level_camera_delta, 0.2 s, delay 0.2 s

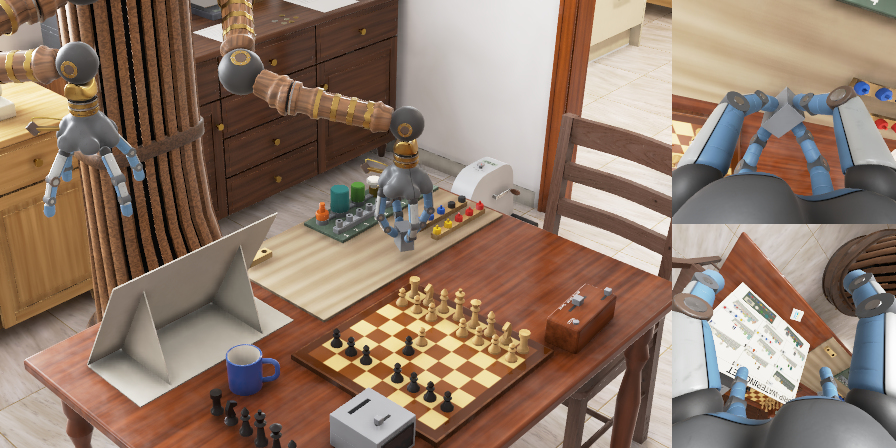R -509 953 1826, 0 100 0, 70 0 72, 195, tips 0 -110 179, 109 0 179, 0 109 179, -109 0 179. L 160 1209 2102, 0 100 -1, -26 1 97, 47, tips 0 31 177, 24 0 178, 0 -36 177, -24 0 178. Base. Camera 2042, 0 49 87, 100 1 0

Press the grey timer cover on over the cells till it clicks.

R500500500500500500500t500500500i500500500m500500500r500500500 L499447577501438501485t500479488i467500479m500532483r532500479 B500500500
